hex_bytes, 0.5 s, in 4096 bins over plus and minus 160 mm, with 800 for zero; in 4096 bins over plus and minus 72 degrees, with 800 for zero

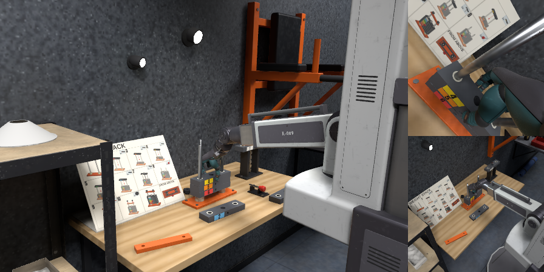R 34 483 1398, 12 98 15, -81 1 58, 52, tips 17 10 123, 24 79 123, 7 75 124, -8 29 64, -19 31 56. Base. Camera 586, 0 21 98, 100 -2 0

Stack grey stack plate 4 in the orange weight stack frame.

7FD7DD7F68008008004307ED79F7F47FB8987FC7F98D67F48037F285480C7FE858800800800
